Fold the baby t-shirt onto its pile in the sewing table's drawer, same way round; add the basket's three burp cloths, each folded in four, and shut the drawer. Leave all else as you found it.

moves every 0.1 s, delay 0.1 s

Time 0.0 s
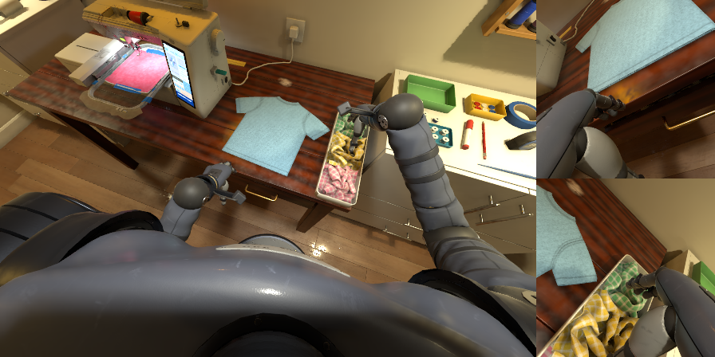C565 R571617347500600500518500598096t515488623i521606624m504606625r487607622l472604602e606607263 L470644311500600500482500402096t515512623i521394624m504394625r487393622l472396602e426620221

hold
R500500496501500500500 L499497501
R499499490502500500500 L496491502501500500500
R498498482504500499500 L495490502
R498499474505500499500 L498494502501500500500
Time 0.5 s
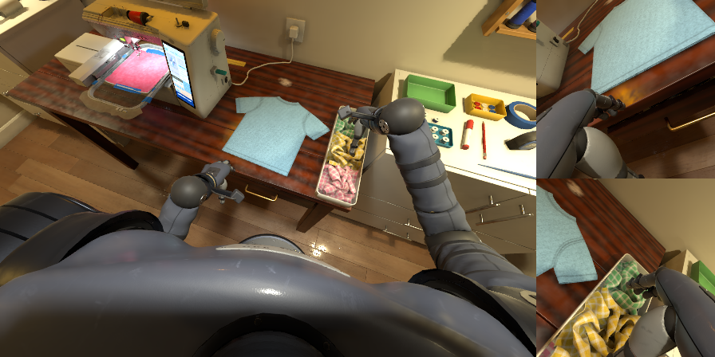C565 R570617344500600502518498598096t515488623i521606624m504606625r487607622l472604602e607608261 L469642312500600501482501402096t515512623i521394624m504394625r487393622l472396602e425620222

R499499479504500499500
R500499491
R500500499500500500500 L500500500
hold
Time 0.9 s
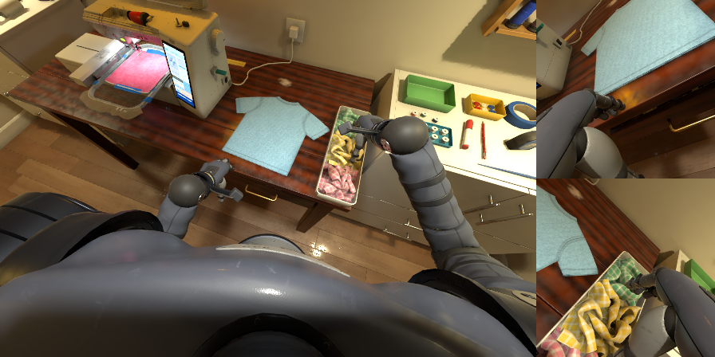C565 R570617337501600508518492598096t515488623i521606624m504606625r487607622l472604602e609609254 L469641312500600501482501402096t515512623i521394624m504394625r487393622l472396602e425620223

hold
B500500495
B499500483
B497500467
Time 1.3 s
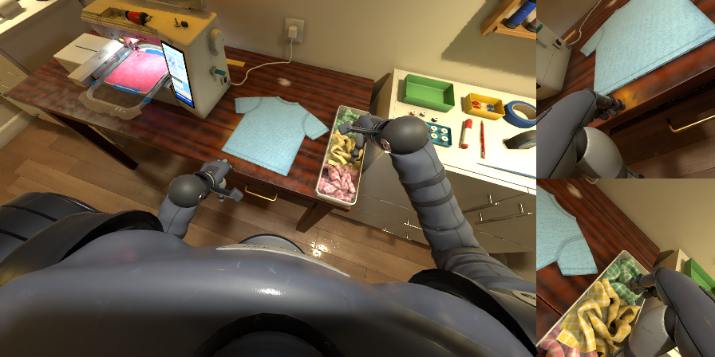C565 R570617337501600507518493598096t515488623i521606624m504606625r487607622l472604602e609609255 L469641312500600501482501402096t515512623i521394624m504394625r487393622l472396602e425620222

R501500499 B496500452
B496500441
R501500499 L501500500 B495500435
B495500434
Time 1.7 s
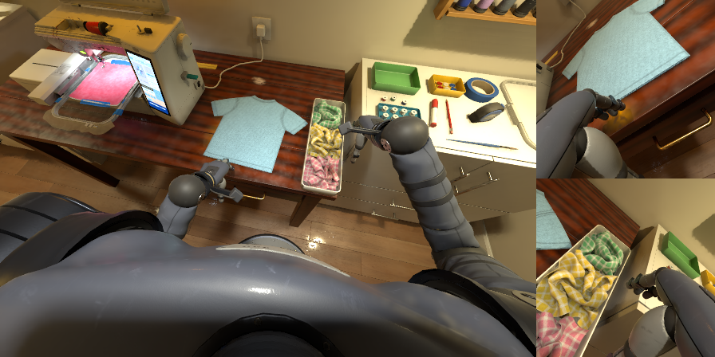C565 R570617337501600507518493598096t515488623i521606624m504606625r487607622l472604602e608609257 L469641312500600501482501402096t515512623i521394624m504394625r487393622l472396602e425620221

R500500499 B495500436
B496500442
B497500453
B498500467
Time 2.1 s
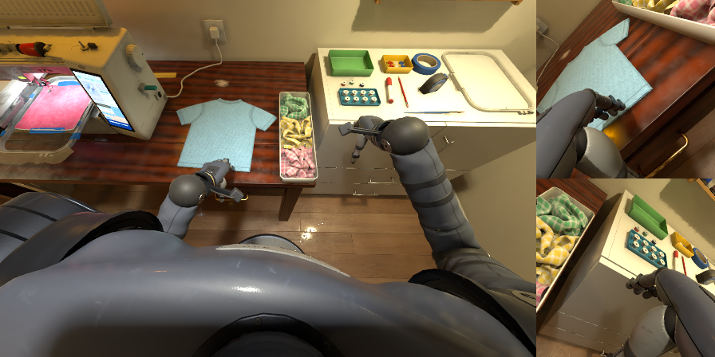C565 R570617337501600507518493598096t515488623i521606624m504606625r487607622l472604602e609609256 L469641312500600501482501402096t515512623i521394624m504394625r487393622l472396602e425620222

R499500501 L499500500 B498500484
R498500501 L498500500 B499500496
B500500499
B500500498
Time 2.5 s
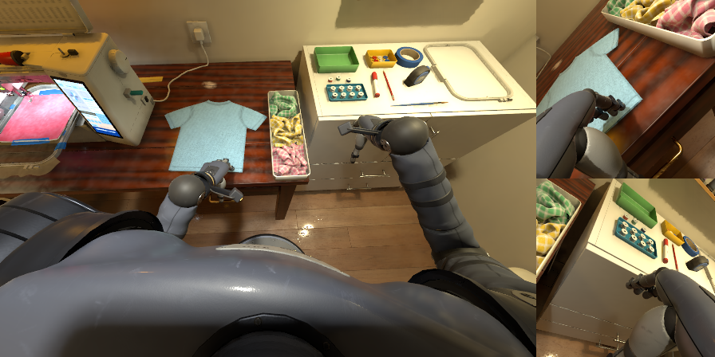C565 R570617337501600507518493598096t515488623i521606624m504606625r487607622l472604602e609609254 L468641312500600501482501402096t515512623i521394624m504394625r487393622l472396602e425620223

B500500495
B500500493
B499500492
B499500490
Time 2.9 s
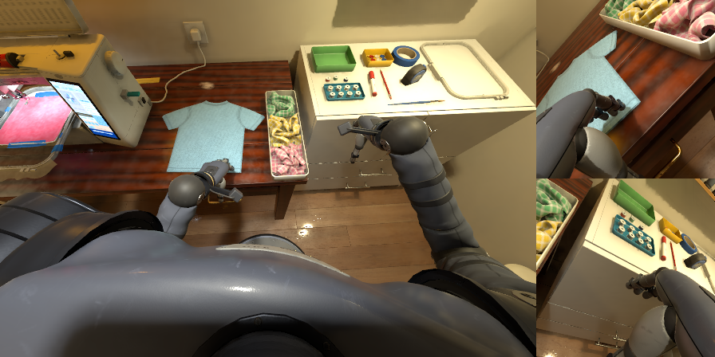C565 R570617337501600507518493598096t515488623i521606624m504606625r487607622l472604602e609609254 L468641312500600501482501402096t515512623i521394624m504394625r487393622l472396602e425620223

B499500489
B499500488
B499500487
B499500485
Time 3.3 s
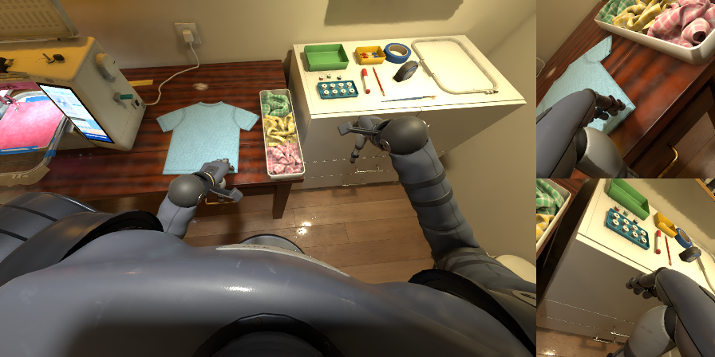C565 R570617337501600507518493598096t515488623i521606624m504606625r487607622l472604602e609609254 L468641312500600501482501402096t515512623i521394624m504394625r487393622l472396602e425620222

B499500484
B499500484
B499500484
B499500483
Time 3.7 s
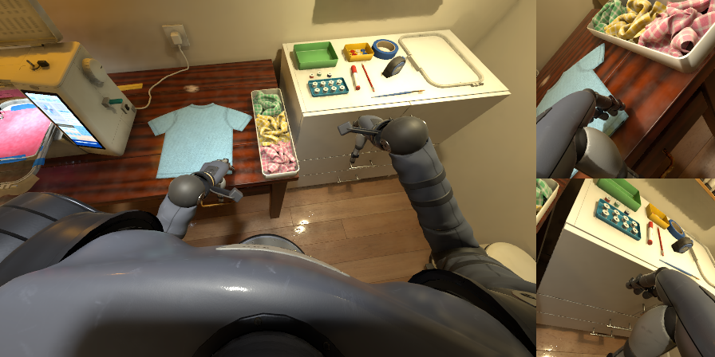C565 R570617337501600507518493598096t515488623i521606624m504606625r487607622l472604602e609609254 L468641312500600501482501402096t515512623i521394624m504394625r487393622l472396602e425620222

B499500483
B498500483
B498500483
B499500483
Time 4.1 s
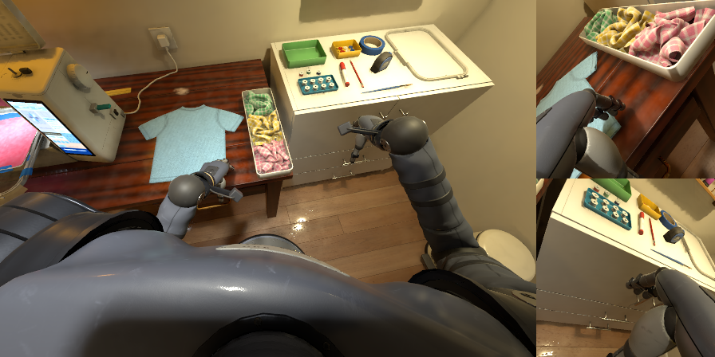C565 R570617337501600507518493598096t515488623i521606624m504606625r487607622l472604602e609609254 L468641312500600501482501402096t515512623i521394624m504394625r487393622l472396602e425620222

B499500483
B499500484
B499500485
B499500486
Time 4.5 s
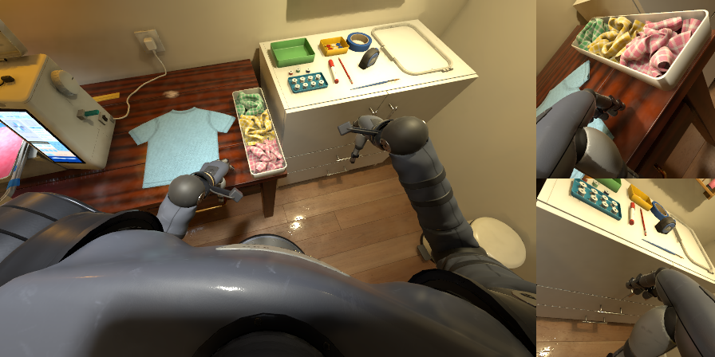C565 R570617337501600507518493598096t515488623i521606624m504606625r487607622l472604602e609609254 L468641312500600501482501402096t515512623i521394624m504394625r487393622l472396602e425620222

B499500487
B499500488
B499500490
B499500491
